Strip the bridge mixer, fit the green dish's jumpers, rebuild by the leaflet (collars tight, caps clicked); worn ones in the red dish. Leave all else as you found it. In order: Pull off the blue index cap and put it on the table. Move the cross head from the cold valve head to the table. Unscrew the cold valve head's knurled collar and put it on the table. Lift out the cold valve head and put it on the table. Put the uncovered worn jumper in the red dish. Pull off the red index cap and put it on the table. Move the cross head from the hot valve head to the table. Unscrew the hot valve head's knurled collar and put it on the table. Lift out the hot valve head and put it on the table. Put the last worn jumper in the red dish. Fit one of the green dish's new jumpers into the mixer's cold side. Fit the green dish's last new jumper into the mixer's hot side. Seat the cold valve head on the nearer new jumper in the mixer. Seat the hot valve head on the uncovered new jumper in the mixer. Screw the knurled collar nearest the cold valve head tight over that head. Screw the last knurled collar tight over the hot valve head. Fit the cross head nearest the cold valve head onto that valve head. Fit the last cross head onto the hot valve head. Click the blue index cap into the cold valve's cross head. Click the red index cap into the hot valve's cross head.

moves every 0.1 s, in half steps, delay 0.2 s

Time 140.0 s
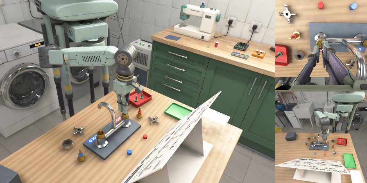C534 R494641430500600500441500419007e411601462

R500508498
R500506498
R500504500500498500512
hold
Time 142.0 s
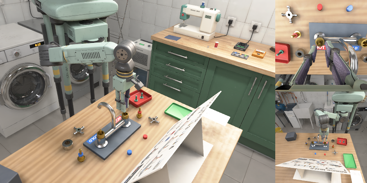C534 R493634429500600500442500419026e412599462

R461446454
R452472440
R443494430
R439504423
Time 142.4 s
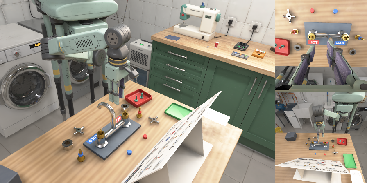C534 R486620421501600500442500419032e414593464

R442524426
R443544430
R446556433
R448560435
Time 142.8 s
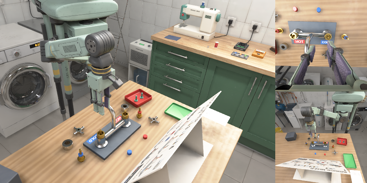C534 R473623405501600500442501419032e413595463

R451560438
R452558442
R458552449
R469540458
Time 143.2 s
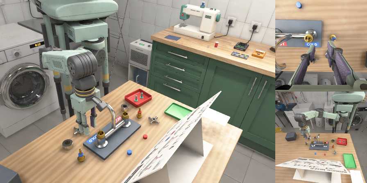C534 R462636391501600501442501419032e412602461

R479526472
R485516483
R494508491
hold
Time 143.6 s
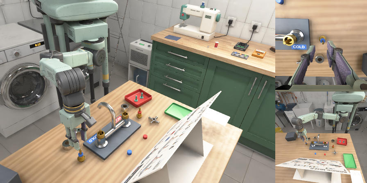C534 R456643383501600500442501419032e413606459

R502500500
hold
R500502500
R500514500
R500530500
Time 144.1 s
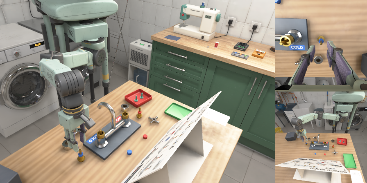C534 R455644382501600500442500419032e413607459

R500546500
R500552500
R500550500
R500538500
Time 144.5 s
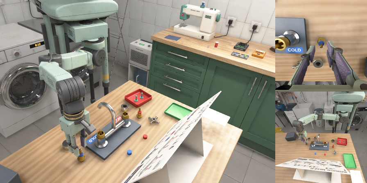C534 R455651382500600500442500419032e411610459

R500526500
R500516500
hold
hold
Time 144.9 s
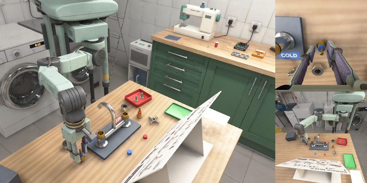C534 R456659382500600500442500419032e409614458

R500500500500502500468
hold
hold
hold
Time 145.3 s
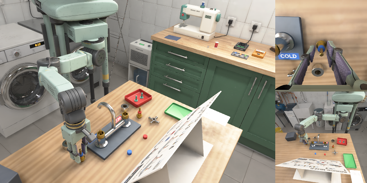C534 R455659382500600500441500419029e408614458

hold
hold
hold
hold
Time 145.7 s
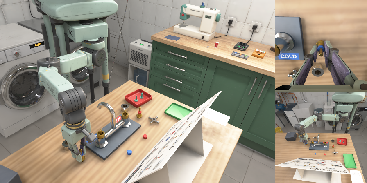C534 R455659382500600500441500419017e408614458

hold
hold
R502482501
R506462507
R520438522
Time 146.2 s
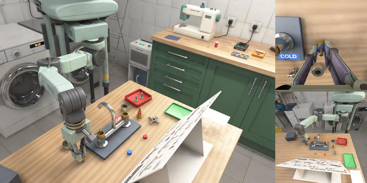C534 R455659382500600500441500419017e408614458

R534424537
R543414547
R546418550
R545436548
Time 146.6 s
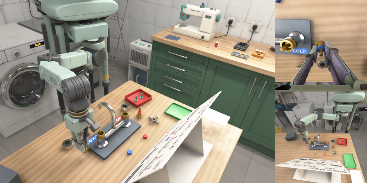C534 R460647387500600499441500419017e410608460

R542458545
R531478533
R520492520
R509500510
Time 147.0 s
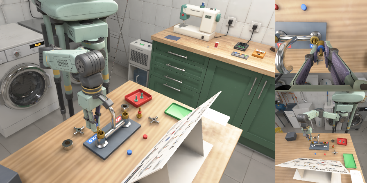C534 R469633397500600499441500419017e412601462

R503500503
hold
hold
hold
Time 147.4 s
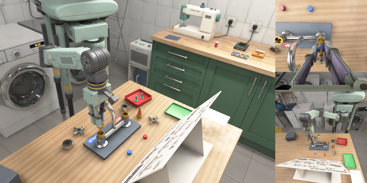C534 R472632400500600500441500419017e412600462

R500502500
R500504500
R500506500
R500508500
R500512500
R500512498
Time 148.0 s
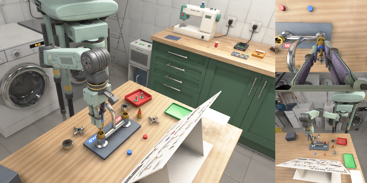C534 R472633400500600500441500419017e412600462

R500512498
R500510500
R500510500
R498510500
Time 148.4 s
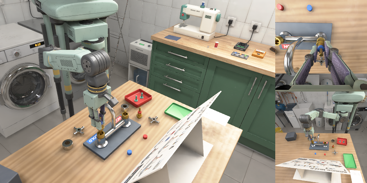C534 R472635400500600500441500419017e411602461

R498510500
R500510500
R500512500
R500512500
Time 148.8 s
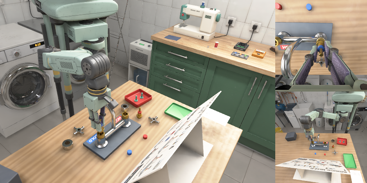C534 R472638400500600500441500419017e410603461

R500510500
R500510500
R500510500
R500510500
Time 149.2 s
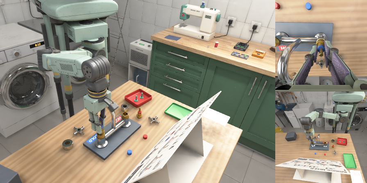C534 R472640400500600500441500419017e409604461

R500508500
R500504500500498500512
hold
hold
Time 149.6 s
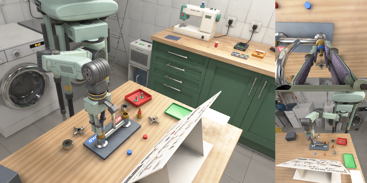C534 R472642400500600500441500419017e409605461

hold
hold
hold
hold
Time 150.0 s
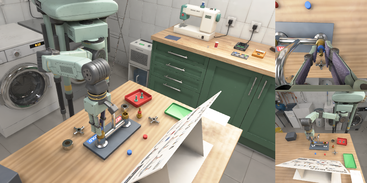C534 R472643400500600500442500419022e409605461

hold
R500484500
R500462502
R503432503
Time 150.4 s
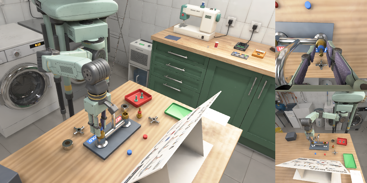C534 R471641400500600500442500419029e409604461

R508414508500502500503
R524418529
R544432553
R557462570
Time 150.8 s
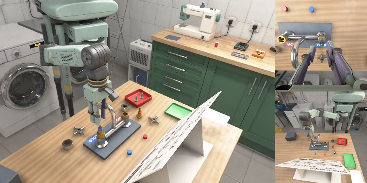C534 R473627401501600500441500419031e413599462

R568486582
R569510584e506498499
R569526584e507506494
R565546578e508514490
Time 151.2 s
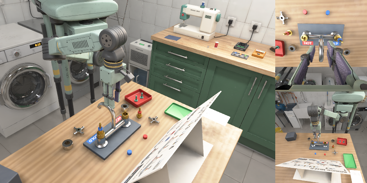C534 R485620417500600499441499419032e415592464

R562562573
R557570570
R555568569
R548560560
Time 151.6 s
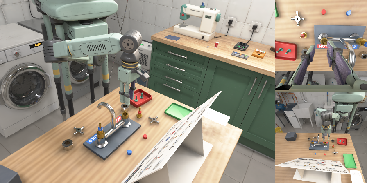C534 R499630434500600499441499419032e417594462

R542548549
R529534534
R518522520
R506510509
